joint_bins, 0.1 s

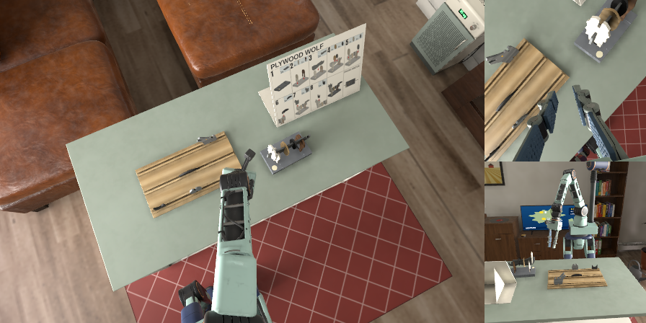R joints 52 22 22 115 -18 28 17, 460 -284 214, 26 -17 -95, -56 -83 0, 30. Torso joints 365. Base. Camera 270 -198 1153, 24 -11 -96, -43 -90 0

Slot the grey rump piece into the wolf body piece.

108 126 116 133 120 128 160 55 128 128 128 128
